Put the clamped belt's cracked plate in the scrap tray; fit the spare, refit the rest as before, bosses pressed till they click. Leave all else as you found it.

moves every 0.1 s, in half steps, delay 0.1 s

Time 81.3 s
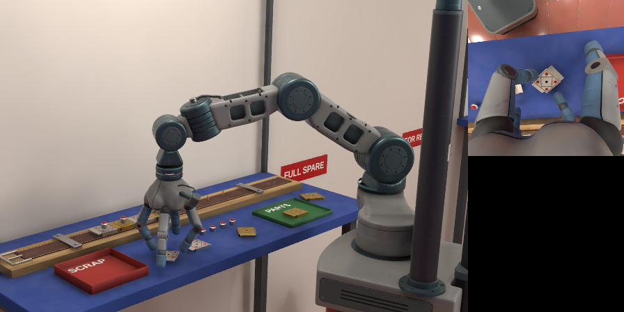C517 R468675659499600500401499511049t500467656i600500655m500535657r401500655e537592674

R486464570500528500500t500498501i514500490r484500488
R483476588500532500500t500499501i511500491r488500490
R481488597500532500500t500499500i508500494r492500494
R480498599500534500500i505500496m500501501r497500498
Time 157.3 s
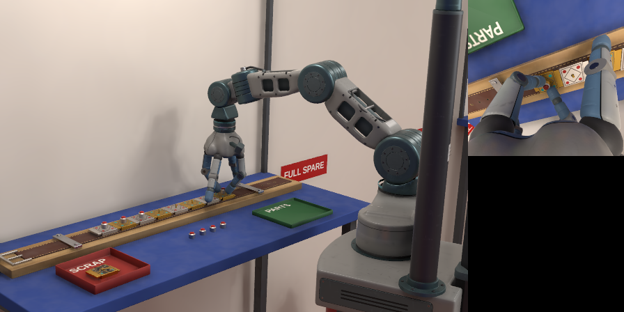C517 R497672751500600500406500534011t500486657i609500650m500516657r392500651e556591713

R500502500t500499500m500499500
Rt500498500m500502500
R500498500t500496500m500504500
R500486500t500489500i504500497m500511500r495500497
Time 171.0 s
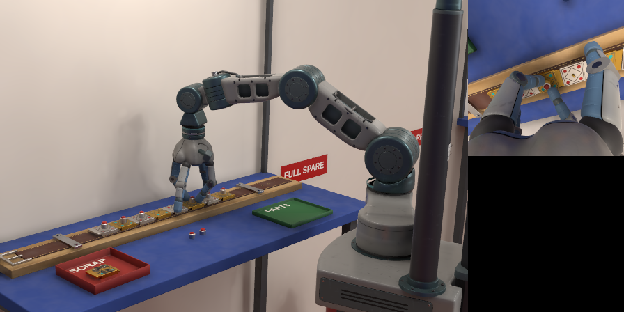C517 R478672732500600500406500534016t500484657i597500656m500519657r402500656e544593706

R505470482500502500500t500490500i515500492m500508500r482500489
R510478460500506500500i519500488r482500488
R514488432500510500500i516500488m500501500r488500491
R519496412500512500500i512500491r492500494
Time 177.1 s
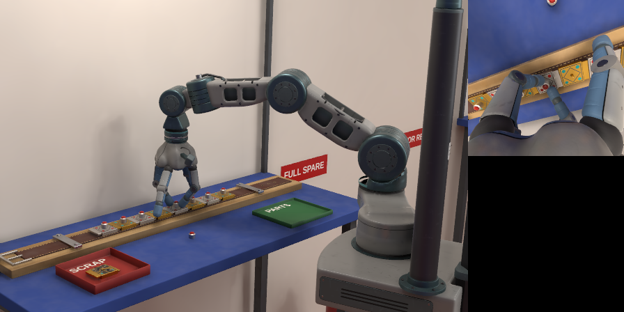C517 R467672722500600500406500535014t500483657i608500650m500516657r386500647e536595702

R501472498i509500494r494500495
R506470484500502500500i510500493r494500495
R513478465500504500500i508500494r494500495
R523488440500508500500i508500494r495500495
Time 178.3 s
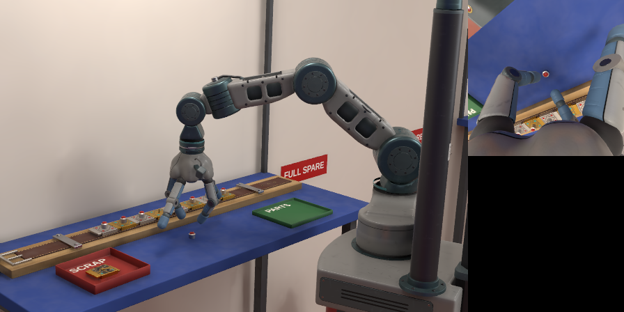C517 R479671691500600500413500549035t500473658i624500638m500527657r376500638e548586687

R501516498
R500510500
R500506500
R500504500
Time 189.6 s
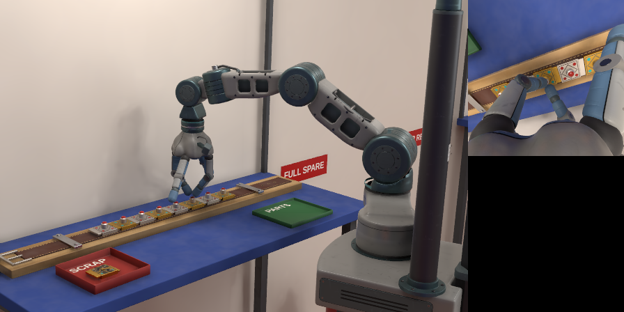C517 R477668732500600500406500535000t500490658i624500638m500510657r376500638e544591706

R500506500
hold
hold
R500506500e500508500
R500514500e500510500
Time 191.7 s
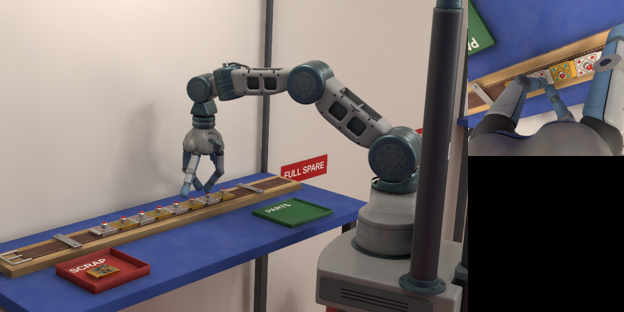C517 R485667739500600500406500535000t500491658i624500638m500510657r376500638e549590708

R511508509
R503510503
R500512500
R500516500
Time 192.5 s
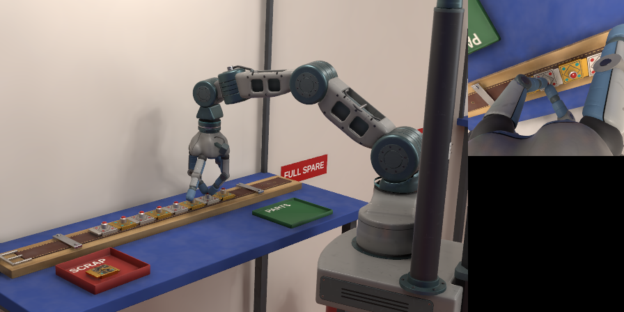C517 R487670742499600500406499535000t500491657i624500638m500509657r376500638e551591710

hold
Rm500500502
R502514499t500503500m500502502e500512500
R504500499
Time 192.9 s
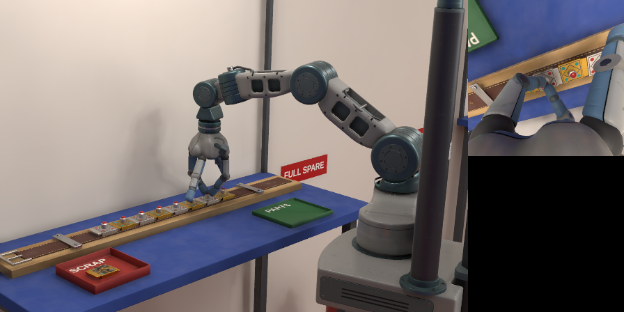C517 R487670742499600501406499535001t500487658i624500638m500507656r376500638e550591710

R504492499t500504499m500503501
R505486503t500505498m500504501
R517484516t500504498m500504500
R531484531t500500499m500501499
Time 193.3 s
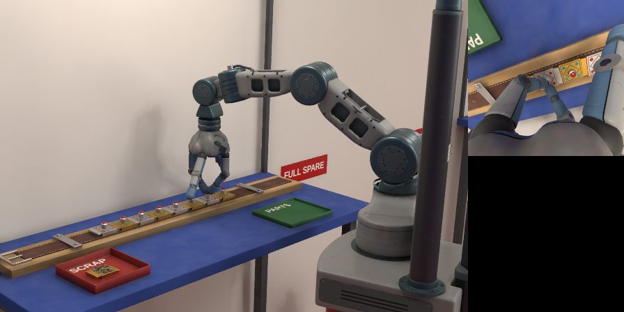C517 R488668742500600500406500535000t500491657i624500638m500510658r376500638e551591710

R540492539t500498500m500498499
R537500537t500497501
R526506526
R517508518
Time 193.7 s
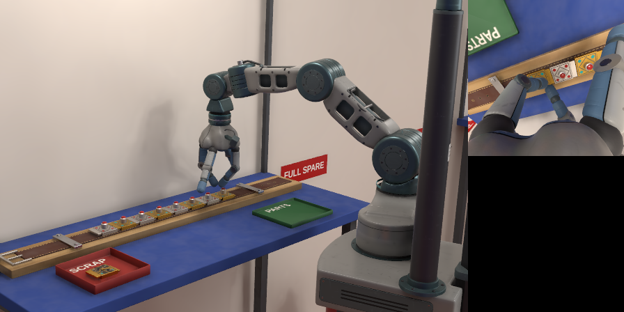C517 R495667749500600500406500534000t500491657i624500638m500510657r376500638e556590712

R509508510
R503510503
R500512500
R500516500
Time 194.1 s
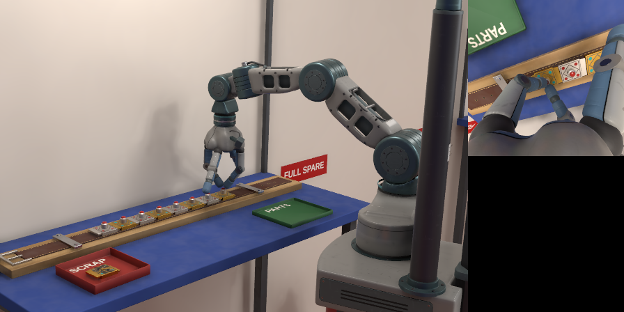C517 R497668752500600500406500535000t500490657i624500638m500510657r376500638e557590713

R500518500
R500520500
R500526500t500500501m500501501
R500532500e497518503
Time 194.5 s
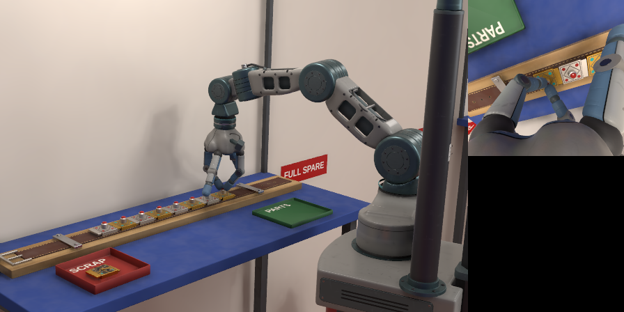C517 R497670752500600500406499535000t500490657i624500638m500509657r376500638e557590713

Rt500500502m500499501
R500528500m500498501
R500516500m500497500
R500502500
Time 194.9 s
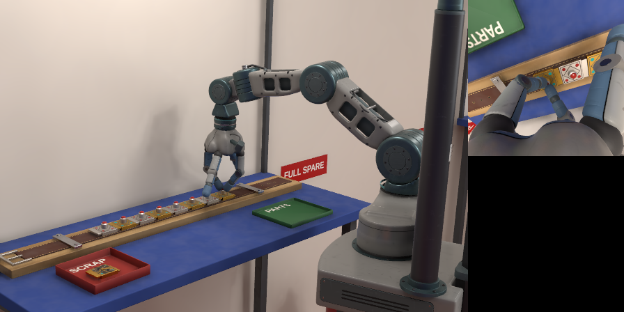C517 R497670752499600501406499535000t500490658i624500638m500509657r376500638e557591713

R500492500
R500484500t500500498m500501500
R500484500t500499498m500502500
Rt500500498m500502500
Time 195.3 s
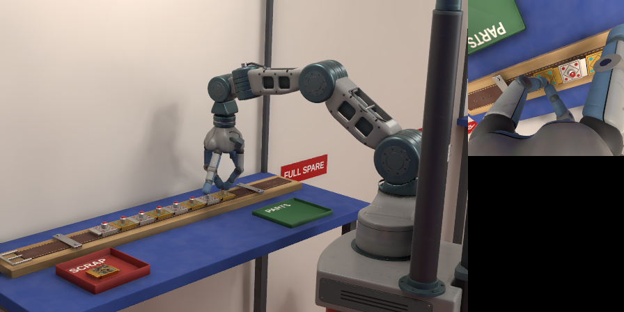C517 R497668752500600500406500535000t500490659i624500638m500508658r376500638e557590713

hold
Rt500501501
Rt500493501m500507500
Rt500487501m500512500
R500502500m500511500
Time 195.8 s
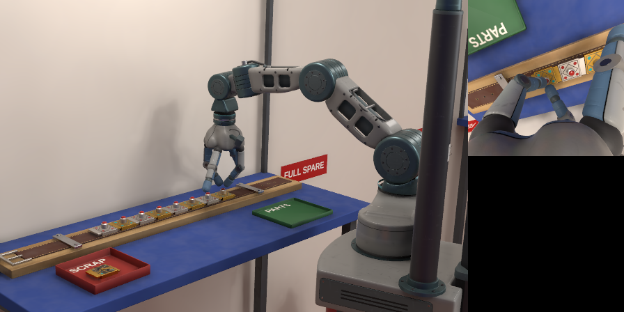C517 R497667752500600500406500535003t500489658i624500638m500511658r376500638e557590713

R500510500
R500518500
R500520500
R500518500
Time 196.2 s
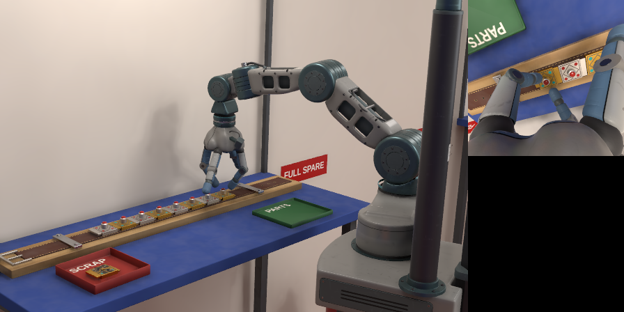C517 R497669752500600500406500535025t500477658i624500638m500522658r376500638e557591713

R500514500
R500508500
R500504500
hold
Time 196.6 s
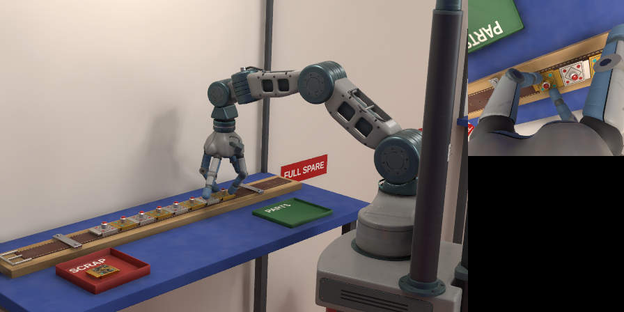C517 R497672752500600500406500535026t500477658i624500638m500522658r376500638e556591713

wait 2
Rt500506500m500495500
hold
Rt500506500m500495500
Rt500506500m500495500
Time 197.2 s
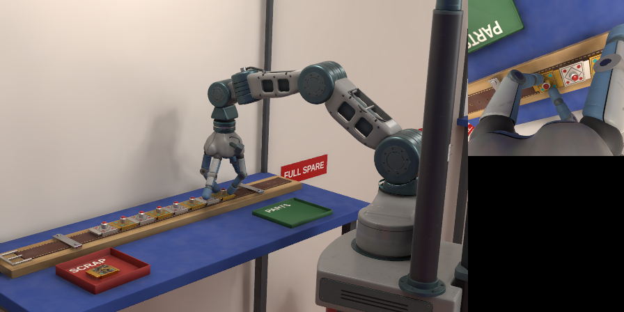C517 R497672752500600500406500535018t500482658i624500638m500519658r376500638e556592713

Rt500506500m500495500
Rt500502499m500498499
Rt500504497i499500501m500493496r502500501
Rt500506496i495500505m500491495r505500505
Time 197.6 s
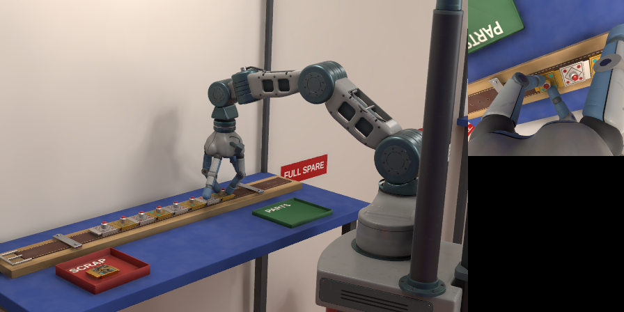C517 R497672752500600500406500535013t500485659i624500638m500517658r376500638e556591713

R500498500t500507497i493500506m500491496r507500506
R500494500i493500506r507500505
R500494500i493500505r507500505
Ri494500505r507500505
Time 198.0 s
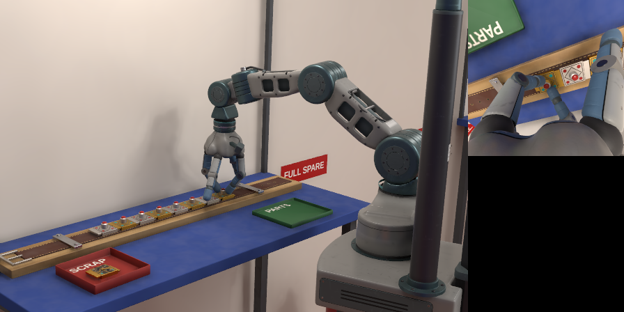C517 R497672752500600500406500535011t500486658i617500644m500516658r384500644e557591713

Ri494500504r507500505
Ri494500504r507500505
Ri497500502r507500505
Ri496500502r506500504
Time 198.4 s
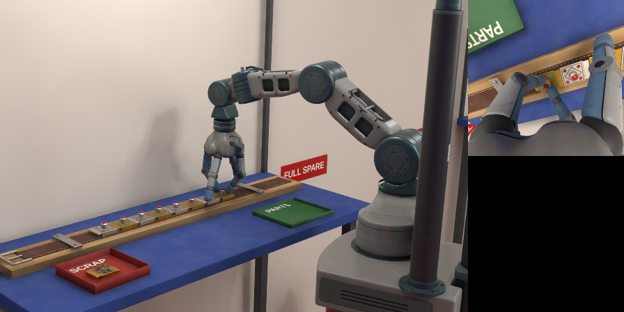C517 R497672752500600500406500535011t500485658i610500649m500516658r392500650e557591713

hold
Ri496500502r501500500
Ri495500503
R500490500t500503499i498500501m500496498
R500478500t500499500i502500499m500501500
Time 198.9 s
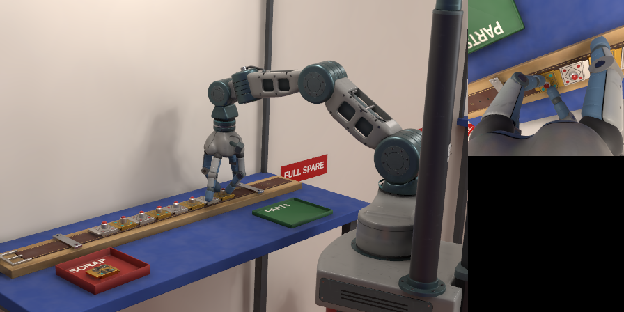C517 R497671752500600500406500535011t500486658i605500652m500516658r396500653e557591713

R494474493t500497500m500503500
R483482482t500489500i508500495m500510501r494500497
R469490469t500492500i512500492r487500492
R460496459i513500490m500505500r486500490e475510486
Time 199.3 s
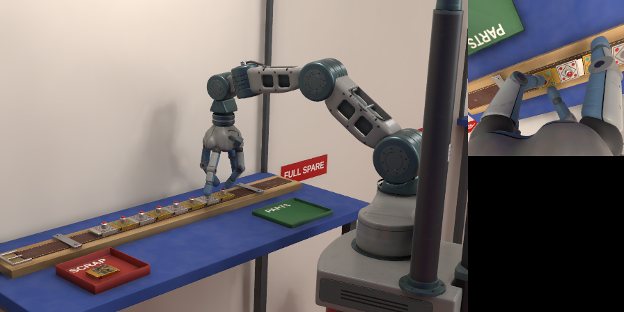C517 R496667750500600500406500535016t500482658i607500651m500518657r394500652e556590712

R462506459t500499500i511500491e475514486
R471516471i507500494r493500494e479512491
R483522484i505500496r494500495e488504495
R494520493e494506500
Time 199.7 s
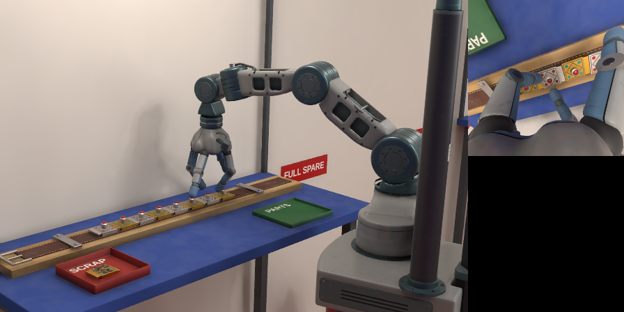C517 R488668743500600500406500535026t500477658i621500640m500523657r380500642e551592710

R499518498
R500512500
R500508500
hold
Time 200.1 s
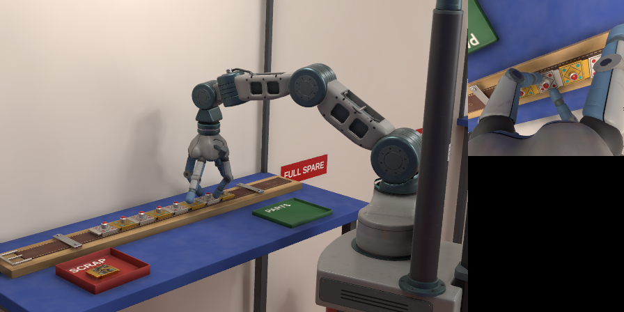C517 R487672742500600500406500535026t500478658i624500638m500523657r377500639e550593710

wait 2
Rt500505500m500495500
hold
Rt500506500m500495500
Rt500506500m500495500
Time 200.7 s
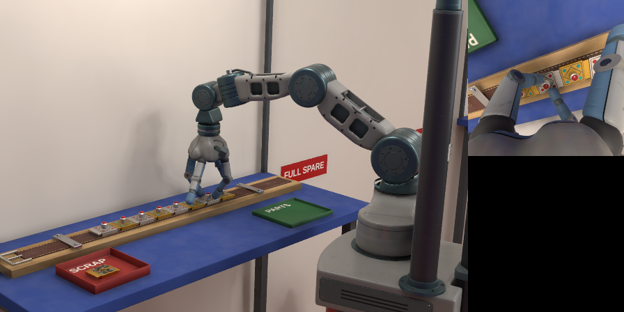C517 R487672742500600500406500535019t500481658i624500638m500520658r376500639e550593710

Rt500506500m500495500
Rt500500499m500495500
Rt500504498m500496498
Rt500507496i496500503m500492495r503500503
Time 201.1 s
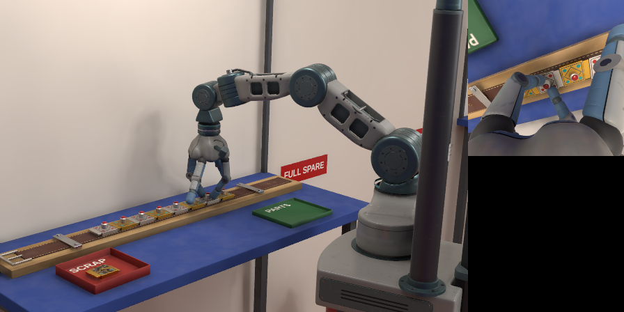C517 R487672742500600500406500535013t500484658i624500638m500516659r376500639e550593710

Ri493500506r506500505
R500496500r507500506
R500494500t500506497i493500505r507500505
R500494500i493500505r507500505
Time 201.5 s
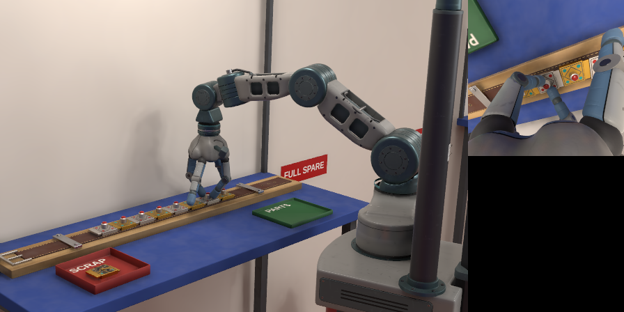C517 R487672742500600500406500535012t500485658i618500643m500516657r382500644e550593710

Ri493500505r507500505
Ri493500505r507500505
Rt500505498i493500505r507500505
Ri493500504r506500503
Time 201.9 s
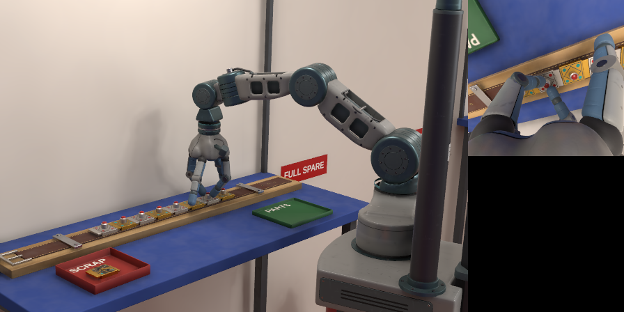C517 R487671742500600500406500535009t500487657i610500649m500515657r391500650e551592710

hold
hold
R500488500t500502499i501500500m500498499r499500500
R498476499t500500499i502500499m500501500
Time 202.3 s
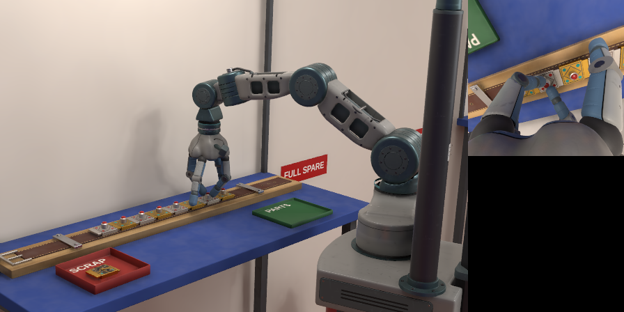C517 R487671742500600500406500535007t500487657i604500653m500514656r396500652e551592710

R489476489t500496501i502500499m500504501
R477484475t500490501i510500494m500509501r491500494
R463492463t500491501i514500490m500508501r488500492
R457500458i513500491r488500491
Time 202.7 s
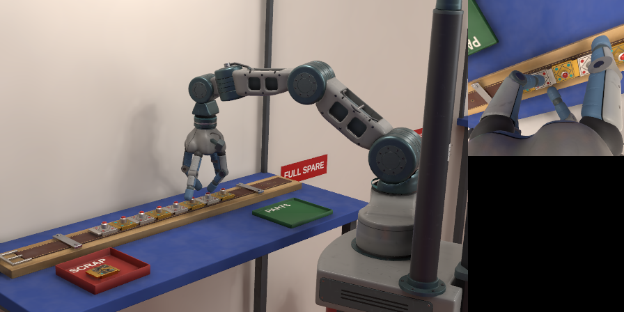C517 R484667738500600500406500535017t500482657i611500649m500518656r390500649e549591708

R466512466i508500493m500503501r490500492
R477518477i506500495r493500494
R491520490i504500496
R497520497i503500497r497500497
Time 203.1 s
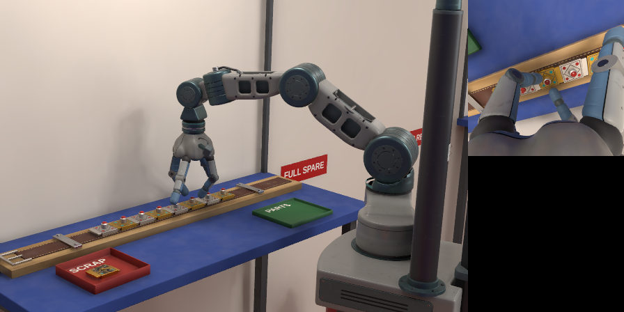C517 R477669732500600500406500535025t500478657i622500640m500522657r378500640e544592706

R500516500
R500510500
hold
hold
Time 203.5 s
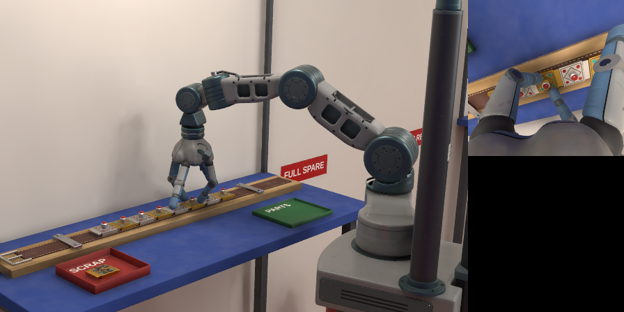C517 R477672732500600500406500535025t500478657i624500639m500522657r376500638e543593706

hold
Rt500505500m500495500
hold
Rt500505500m500495500
Rt500505500m500495500
Rt500505500m500495500
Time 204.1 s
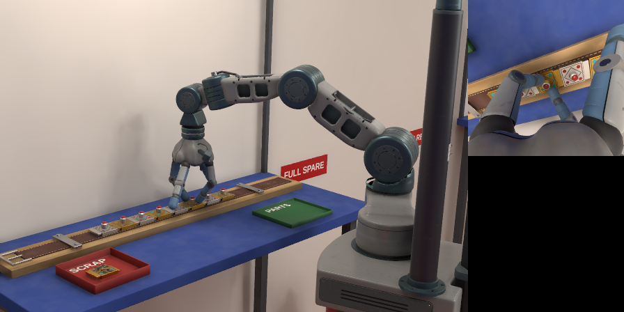C517 R477672732500600500406500535016t500483657i624500638m500518657r376500638e543593706

Rt500501500m500499500
Rt500503498i499500500m500495497r501500501
R500502500t500505497i496500504m500491495r505500504
R500500500i493500506r507500506
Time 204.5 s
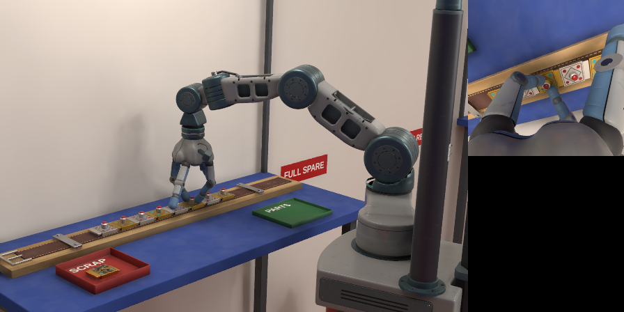C517 R477672732500600500406500535012t500485658i623500639m500516658r376500639e543593706

R500496500t500505497i493500505r507500506
R500494500i493500505r507500505
Rt500505498i493500505r507500505
Ri493500505r507500505
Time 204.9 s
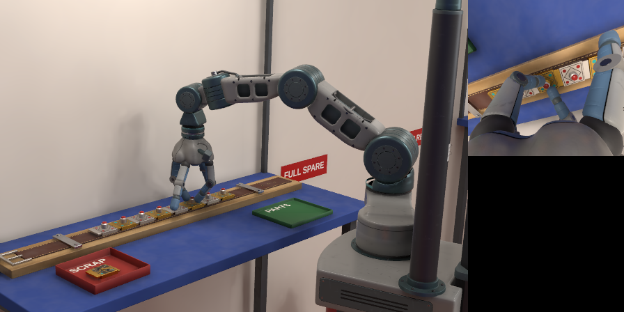C517 R477672732500600500406500535011t500485657i615500645m500516657r385500646e543593706

Ri493500505r507500505
Ri493500505r507500504
Ri493500504r504500503
hold
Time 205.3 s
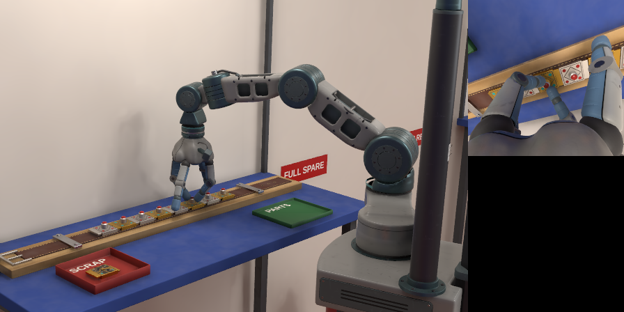C517 R477671732500600500406500535010t500486657i607500651m500515657r393500651e543593706

Ri498500501r502500501
Ri499500501r497500498
R500494500t500502499m500496499r498500499
R500480500t500499500i500500499m500501500r499500500
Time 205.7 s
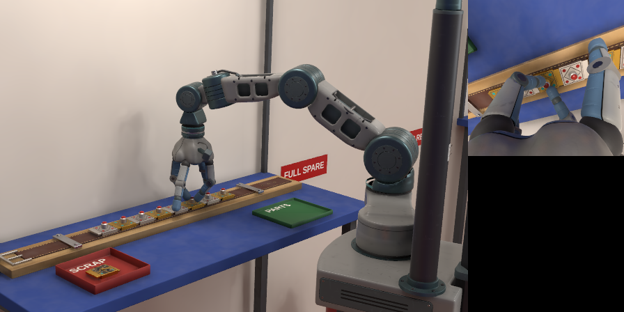C517 R477671732500600500406500535009t500486657i603500653m500514657r393500652e543593706

R494474493t500497500i500500499m500503500
R483480484t500491501i507500496m500509501r496500497e492502492
R471490469i514500492r494500495e480508487
R459496457i516500489m500506501r488500490e470510483
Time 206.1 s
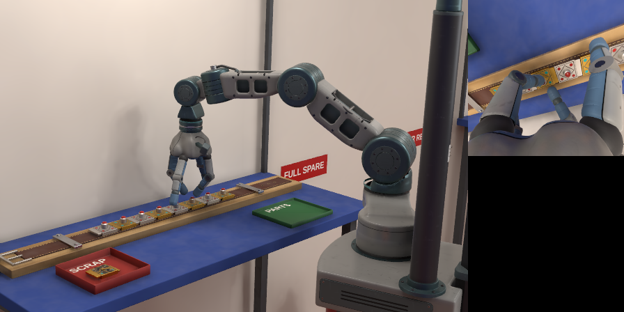C517 R475667730500600500406500535018t500481657i607500651m500518657r391500650e543592705

R460504459t500498500i512500491r490500492
R469516471i507500494r490500492
R484522486i505500495
R495520495r496500496
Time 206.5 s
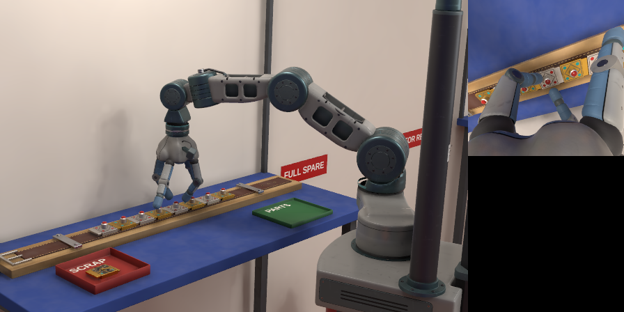C517 R468669722500600500406500535025t500478657i621500641m500522658r379500641e537594702

R499518498
R500512500i502500499
R500506500
hold
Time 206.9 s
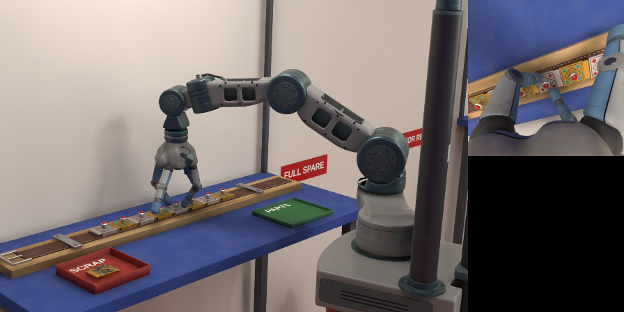C517 R467672722500600500406500535025t500478657i624500638m500522658r376500639e536595702

R500502500
hold
hold
Rt500505500m500495500
hold
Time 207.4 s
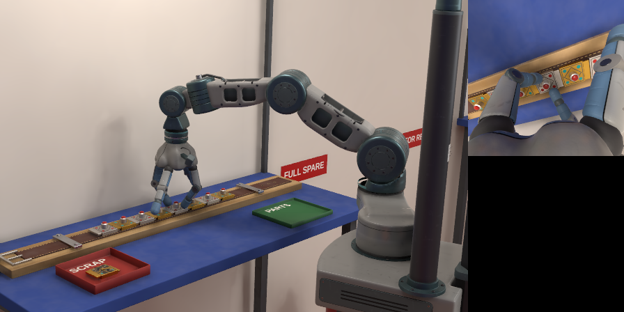C517 R467672722500600500406500535025t500478657i624500638m500522658r376500639e536595702

Rt500505500m500495500
Rt500505500m500495500
Rt500505500m500495500
Rt500499500m500497500
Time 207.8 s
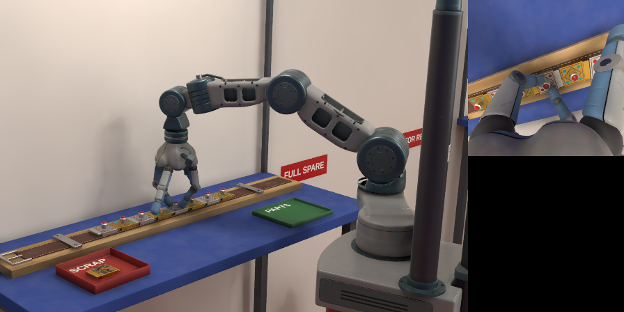C517 R467672722500600500406500535014t500484658i624500638m500517658r376500639e536595702

Rt500503498i499500501m500495497
Rt500505497i496500504m500492495r504500503
R500498500t500506497i493500506r507500506
R500494500i493500506m500492496
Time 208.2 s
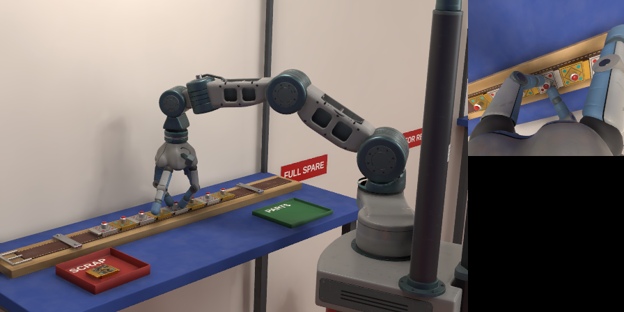C517 R467672722500600500406500535012t500484657i622500640m500515657r378500640e536595702

R500494500i493500505r507500505
Ri493500505r507500505
Ri493500505r507500505
Ri493500505r507500505
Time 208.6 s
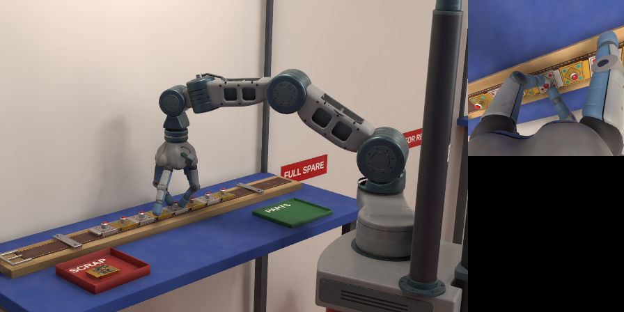C517 R467672722500600500406500535011t500485657i613500647m500515657r387500647e536595702

Ri493500505r507500505
hold
hold
R500484500t500502499i500500499m500496498r500500499
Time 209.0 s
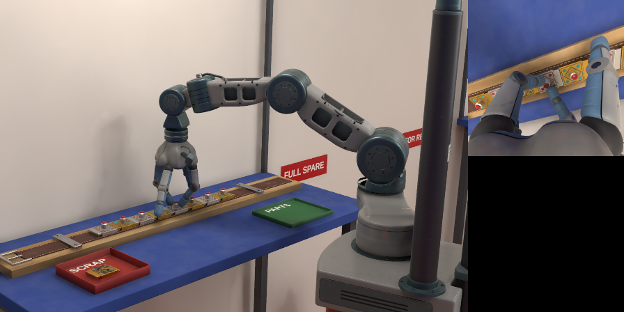C517 R467671722500600500406500535011t500485657i606500652m500515657r394500652e536595702

R499472496t500499500i502500499m500501500r498500498
R490474486t500496501i503500498m500505501r497500498
R477486477t500492501i510500493m500510501r490500494
R463494465t500493501i508500494m500508501r487500491
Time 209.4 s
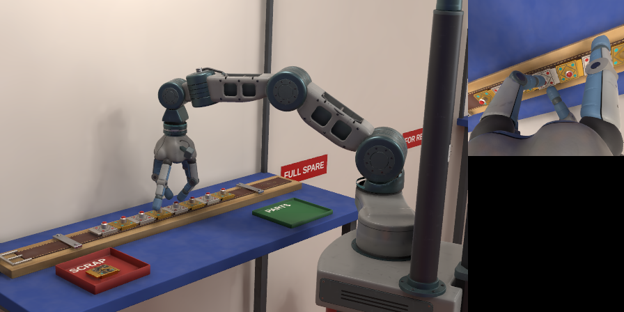C517 R466667720500600500406500535013t500484657i609500651m500516657r392500650e536594701

R457502458r488500491
R465512464i507500494r492500493
R477520477i509500493r495500495e481520491
R491520490r497500497
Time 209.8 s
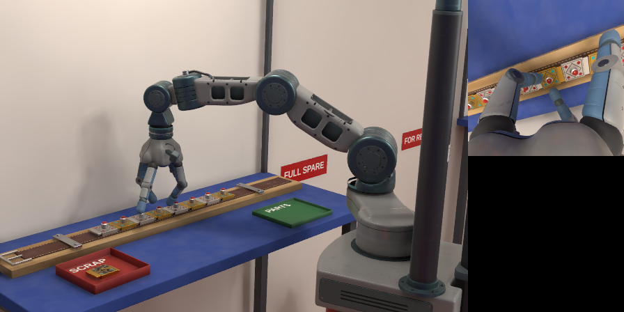C517 R458668713500600500406500535025t500478658i618500643m500522657r379500641e529595698

R497520497r498500498
R500516500i502500498
R500510500
hold
